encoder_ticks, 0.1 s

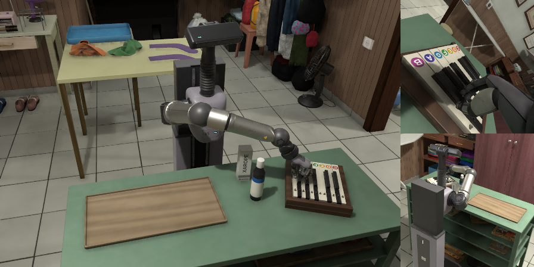R joints 119 -9 66 72 -57 -37 5, 466 267 69, 2 1 -100, 40 92 2, 12, tips 13 27 105, 20 52 105, 5 52 105, -8 36 47. Torso joints 666. Base. Camera 1377 -358 945, -81 20 -55, 23 97 2
3407,1948,2799,2869,1403,1624,2110,12,13,27,105,20,52,105,5,52,105,-8,36,47,666,0,0,2048

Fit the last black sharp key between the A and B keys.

3445,1955,2838,2850,1436,1566,2093,22,13,21,105,20,57,105,5,57,105,-8,36,49,666,0,0,2048
